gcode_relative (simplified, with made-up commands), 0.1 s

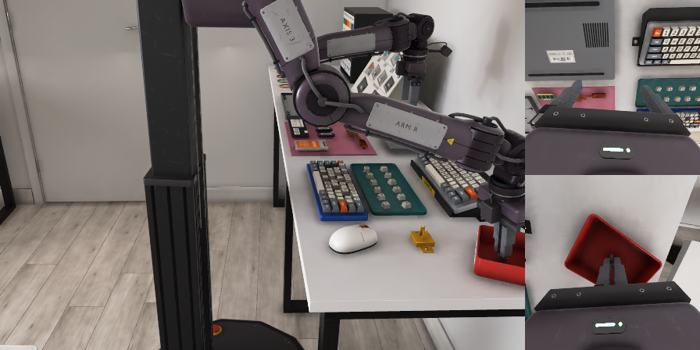R 583 -198 854, 14 5 -99, 34 -94 0, 6. L 488 372 986, 0 0 -100, 0 -100 0, 110. Base. Camera 180 -1068 1386, -7 91 -41, 100 8 0

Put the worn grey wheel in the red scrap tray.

T1 G91 G1 X-0.7 Y-0.1 Z-0.1 A0.0 B0.0 C0.0 S34.2
